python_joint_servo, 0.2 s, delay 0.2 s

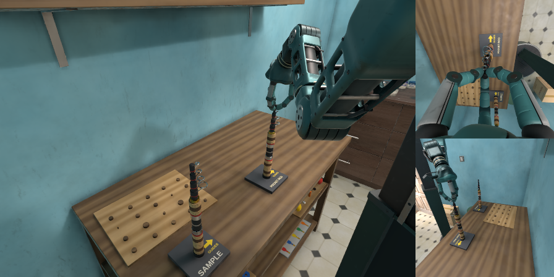R joints 108 33 92 16 -81 165, -53 -522 330, 3 -11 -99, -2 99 -11, 5, tips 0 -11 152, 10 6 151, -9 5 152. Torso joints 823. Base. Camera 316 163 625, -16 -86 -49, -98 20 -3
arm.servo_j([1.893, 0.573, 1.612, 0.271, -1.416, 2.876])
arm.gripper.move(0.005)
arm.move_thumb(0.000, -0.011, 0.152)
arm.move_index(0.010, 0.006, 0.151)
arm.move_middle(-0.009, 0.005, 0.152)
torso.move(0.823)
base.move(0.000, 0.000, 0.000)

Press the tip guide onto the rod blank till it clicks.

arm.servo_j([1.892, 0.568, 1.593, 0.271, -1.391, 2.870])
arm.gripper.move(0.004)
arm.move_thumb(0.002, 0.002, 0.145)
arm.move_index(-0.017, -0.009, 0.131)
arm.move_middle(0.012, 0.002, 0.141)
